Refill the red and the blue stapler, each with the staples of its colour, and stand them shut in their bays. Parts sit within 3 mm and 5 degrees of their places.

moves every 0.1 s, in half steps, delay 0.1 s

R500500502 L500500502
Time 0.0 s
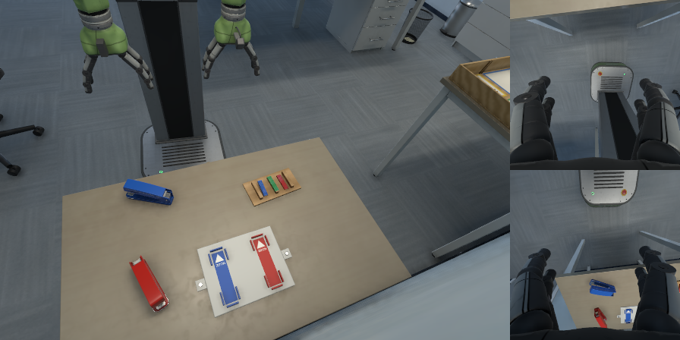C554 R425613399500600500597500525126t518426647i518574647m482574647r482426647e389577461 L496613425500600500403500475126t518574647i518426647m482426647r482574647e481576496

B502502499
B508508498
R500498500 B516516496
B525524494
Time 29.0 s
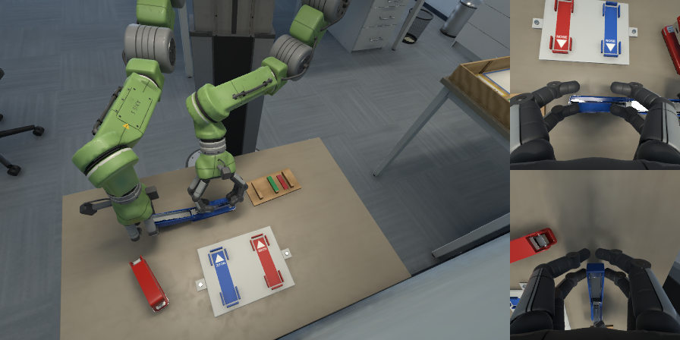C554 R452651320502600501462500592012t518484643i518512643m482521646r482480646e452585396 L496649333515585449407493463040t518528631i518472631m482470631r482530631e537598423

Rt500519491i500474485m500467483r500533483 Lm500520491
Rt500529484i500462474m500456473r500544472 Lm500521490r500479491
Rt500522488i500471480 Lr500479490
Rt500516491i500479486r500542473
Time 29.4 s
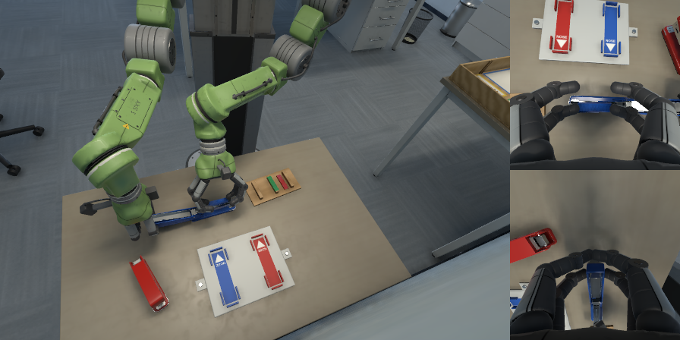C554 R452652320502600501462500592000t518492640i518502637m482519645r482482645e452585396 L496649333515585449408493463040t518528631i518472631m482470631r482530631e537598423

Rt500510495i500487493m500465481r500535481 L500500502r500478490
Rt500503498i500495498m500473488r500527487 L500506502m500522489
Rt500497501i500503502m500482493r500518493 L500510502500502500500
Rt500490504i500512506m500492498r500508498 L502510502r500477489
Rt500487505i500518507m500498500r500502500 L502510502m500523489
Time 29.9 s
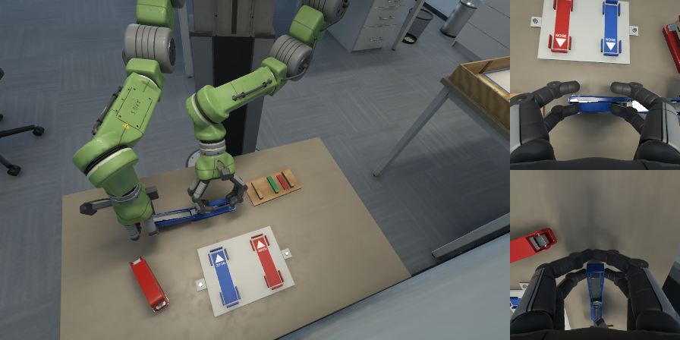C554 R452651320502600501462500592000t518491640i518503639m482519645r482481645e452585396 L495650333514585449407493463040t518528631i518472631m482470631r482530631e537598423

Rt500496501i500505502m500488496r500512496 Lm500523489
Rt500515493i500481489m500470486r500530485 L500504504m500523488
Rt500529484i500463475m500456473r500544472 L500502504508500503500m500524488r500476488
Rt500524487i500469479m500457473 L502504502518502507500
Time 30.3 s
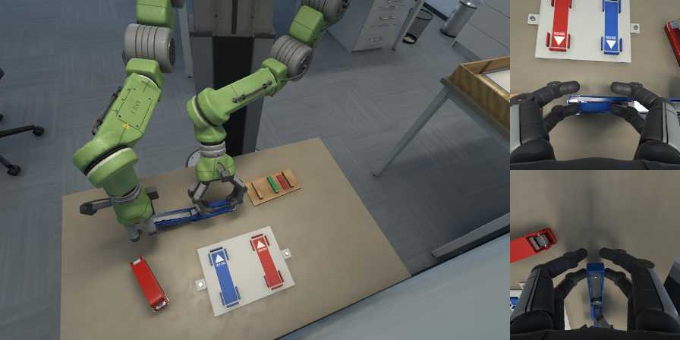C554 R452651319502600501462500592008t518486642i518510642m482520646r482481646e452585396 L495652333514585449407493463040t518528631i518472631m482470631r482530631e537598423

Rt500513493i500482489m500461477r500539477 L502504498525502512500m500524488r500475488
Rt500507497i500490496m500469484r500531484 L504504496531502512500m500525487
Rt500500499i500499500m500477490r500523490 L502504496528502508500r500475487
Rt500494502i500507504m500487495r500513495 L500502498522502502500
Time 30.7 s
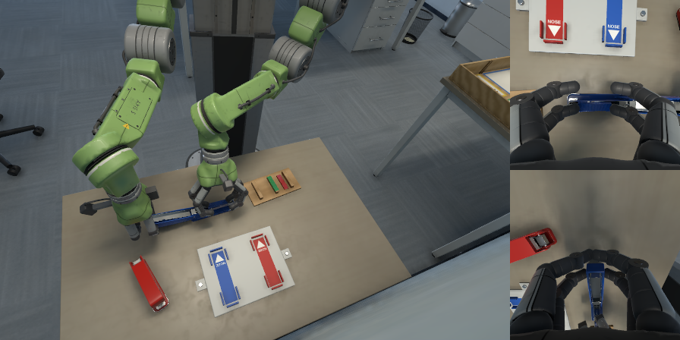C554 R452651320502600501462500592000t518492640i518502638m482519645r482482645e452585396 L495653333508593463407493463040t518528631i518472631m482470631r482530631e536596418

Rt500487504i500516506m500497499r500503499 L500502500512500495500r500474487
Rt500488505i500517507m500498500r500502500 L500502502507500492500m500526486
Rt500505499i500494497m500479492r500521492 L500502502r500474486
Rt500523489i500470483m500462480r500537480 L500502502r500473486
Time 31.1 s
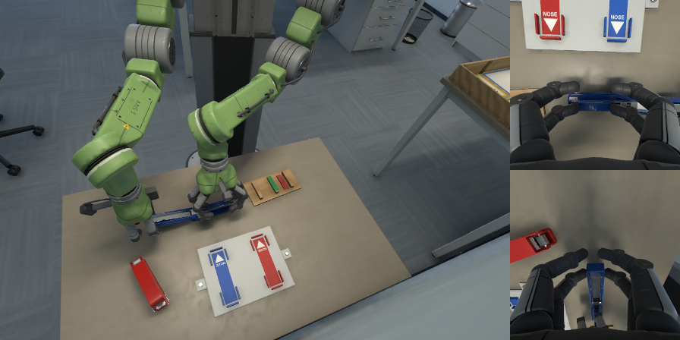C554 R452651319502600501462500592018t518481644i518515644m482521646r482480646e452585396 L495654332509596474407499463040t518528631i518472631m482470631r482530631e533594413

Rt500529484i500462474m500456472r500543472 L500500502500500500500
Rt500519489i500475483 Lm500527485
Rt500510494i500486492m500464480r500535480 L502498502r500472485
Rt500504498i500495498m500473487r500527487
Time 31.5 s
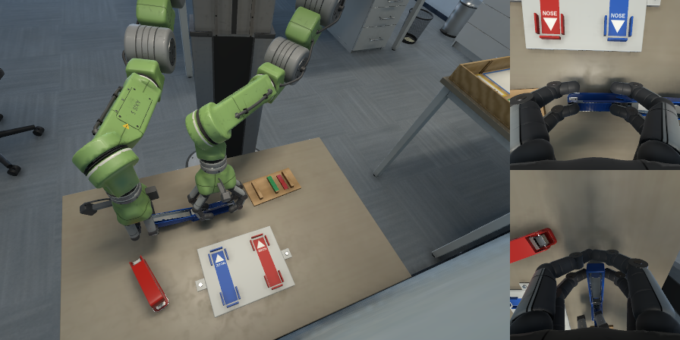C554 R452652320502600501462500592000t518492640i518502638m482519645r482482645e452585396 L495655332510596474407500463040t518528631i518472631m482470631r482530631e532594412

Rt500497501i500503502m500482493r500518493
Rt500491503i500512505m500491497r500508497 Lm500528485
Rt500487505i500518507m500498500r500501500 Lm500528484r500471484
Rt500493503i500511504m500494498r500506498
Rt500511495i500486493m500475489r500525489 Lm500529484
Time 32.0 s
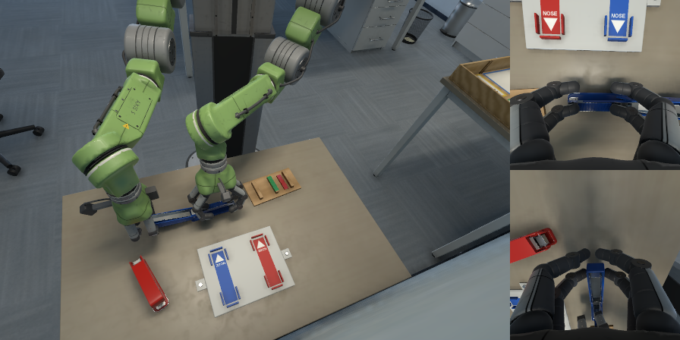C554 R452651319502600501462500592012t518484643i518512643m482520646r482481646e452585396 L495655332510596474407500463040t518528631i518472631m482470631r482530631e532594412

Rt500527487i500465479m500460477r500540477 Lt500504500i500497500m500526485r500473485
Rt500527485i500464476m500456472r500543472 Lt500508504i500491506m500524494r500475494
Rt500516490i500477485m500457473r500542473 Lt500511510i500488511m500522504r500477504
Rt500510494i500485491m500464480r500536480 Lt500510511i500490511m500521507r500479507
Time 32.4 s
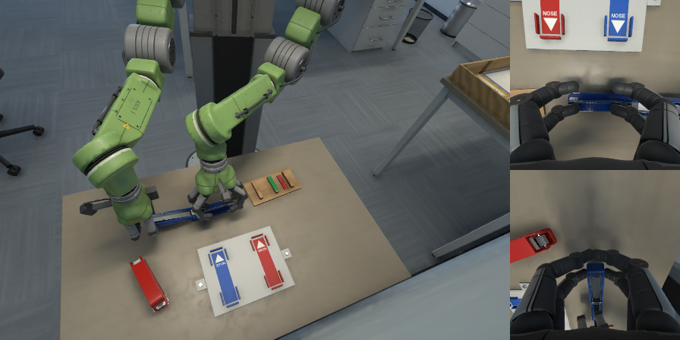C554 R452652320502600501462500592000t518492640i518502638m482519645r482482645e452585396 L495655332510596474407500463046t518531632i518469632m482470631r482530631e532594412

Rt500504498i500494497m500472487r500528487 Li500495506m500518506r500482505
Rt500497501i500502502m500481493r500519493 L504506500m500516502r500486502
Rt500491503i500511505m500491497r500509497 Lt500503502m500513500r500490501
Rt500487505i500518507m500498500r500502500 Lt500501500m500511498r500493500
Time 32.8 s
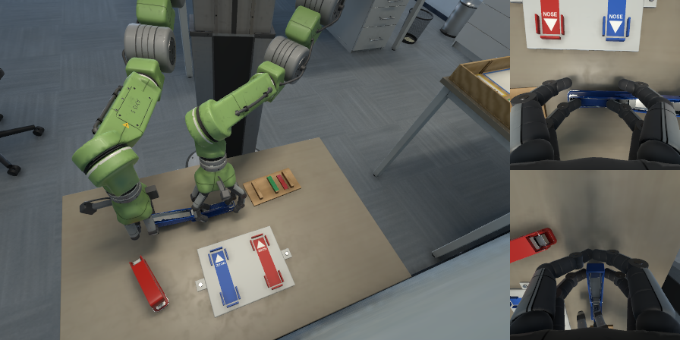C554 R452651320502600500462500592000t518491641i518503639m482519645r482481646e452585396 L495653333509596474407499464066t518541643i518459642m482471644r482526643e532593412

Rt500495502i500508503m500490497r500510497 Lt500498498m500509497r500496500
Rt500513494i500484491m500472487r500528487 L506510500t500499498m500506497r500499500
Rt500528485i500464476m500457474r500542473 L506508500m500504497r500502500
Rt500525486i500467478m500457473r500543472 L504506500m500501497r500505500
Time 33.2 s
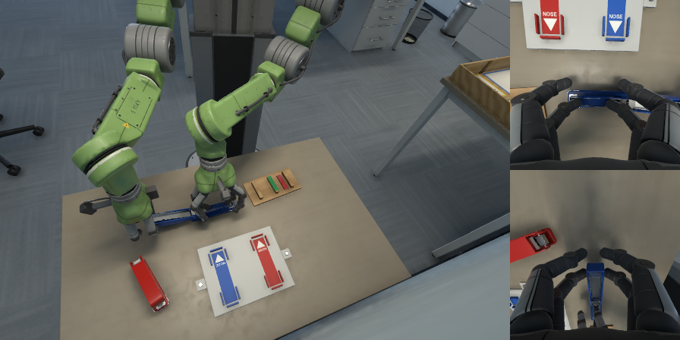C554 R452651320502600500462500592010t518485643i518511642m482520646r482481646e452585396 L495653333509596474407499464065t518540642i518459642m482471645r482526643e532593412

R502498500t500514493i500481489m500460477r500540476 L504504502m500499498r500508501
Rt500507496i500490495m500468483r500532483 Lm500497498r500510501
Rt500501500i500498500m500476490r500523490 Lm500494499r500512501
Rt500494502i500506503m500486495r500514495 L504504502m500492500r500513501
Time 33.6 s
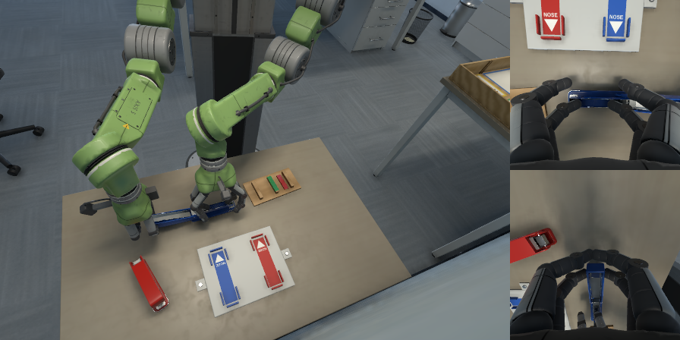C554 R452651320502600501462500592000t518492640i518502638m482519645r482482645e452585396 L495653333509596474407499464066t518541642i518459642m482471642r482529642e532593412

Rt500488504i500516506m500496499r500504499 Lm500491501r500513501
Rt500488504i500517507m500498500r500502500 Lm500492501r500511501
Rt500504499i500496499m500481493r500519493 Lm500493501r500509501
Rt500521490i500472484m500464481r500536481 L502506502m500494501
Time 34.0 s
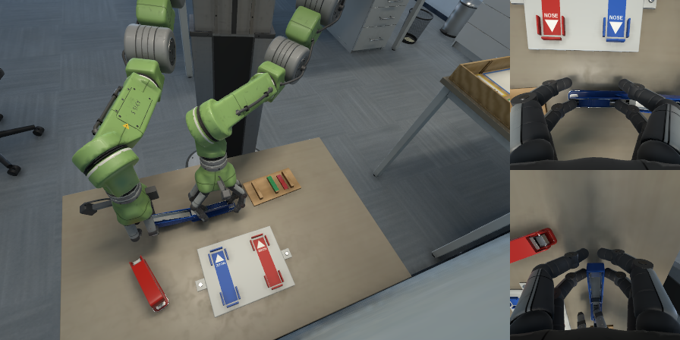C554 R452651319502600501462500592017t518482644i518515644m482521646r482480646e452585396 L495653333509596474407499464066t518541642i518459642m482463641r482540642e533593413

Rt500529484i500462474m500456472r500544472 Lm500494501
Rt500519489i500474482r500543472 Lr500507501
Rt500513493i500483489m500461477r500538477 Lm500494501r500507501
Rt500506497i500491496m500469485r500530485 Lr500506502
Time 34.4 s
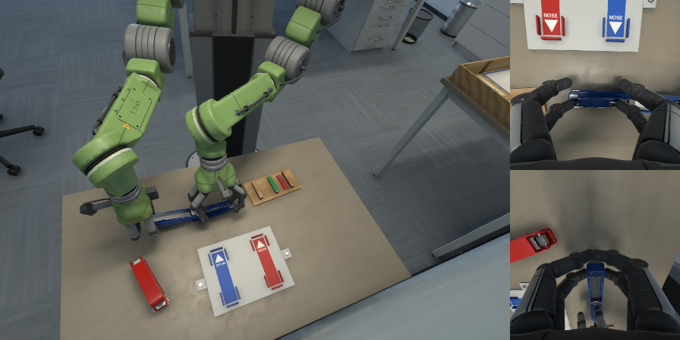C554 R452651319502600501462500592000t518492640i518502638m482519645r482482646e452585396 L495653332509596474407499464067t518541642i518459642m482460642r482541642e532593412

Rt500499500i500499501m500478491r500522491
Rt500493503i500508504m500487496r500512496 Lm500494501
Rt500487505i500517507m500498500r500502500
Rt500492503i500511504m500492498r500508497 Lm500494501r500505501
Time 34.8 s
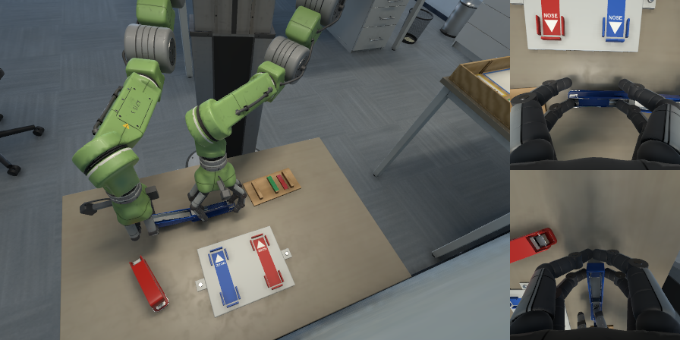C554 R452651319502600500462500592000t518489641i518504640m482520646r482481646e452585396 L495653333509596474407499464067t518541642i518459642m482459642r482542643e532593412

Rt500510495i500488493m500474488r500526487
Rt500526486i500466478m500458475r500541475 Lm500495501
Rt500526485i500466477m500456472r500543472
Rt500514492i500480487m500459475r500540475 Lr500504501
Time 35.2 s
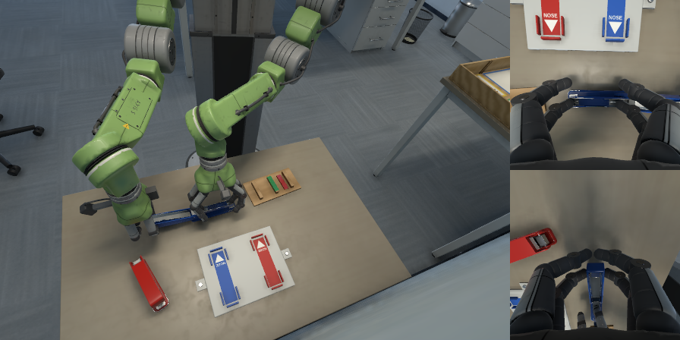C554 R452651320502600501462500592000t518492640i518503638m482519646r482482645e452585396 L495653333509596474407499464067t518541642i518459642m482458643r482542643e532593412

Rt500508496i500489494m500467483r500533483
Rt500502499i500498499m500475489r500525489
Rt500495502i500506503m500485494r500515494
Rt500488504i500515506m500495498r500505498
Rt500487505i500517507m500498500r500502500
Rt500502500i500499500m500483494r500517494
